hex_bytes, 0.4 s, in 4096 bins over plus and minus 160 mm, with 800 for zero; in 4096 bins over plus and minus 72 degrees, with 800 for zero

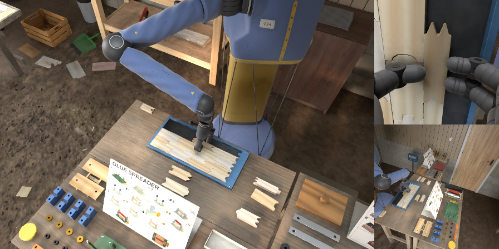R 73 1298 808, -1 100 0, 50 0 87, 25, tips 0 -26 159, 15 22 160, -15 22 160. Base. Camera 1326, -1 81 58, 100 1 0

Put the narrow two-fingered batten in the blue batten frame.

800800800800800800D1480079A82D800860820800860820800800800
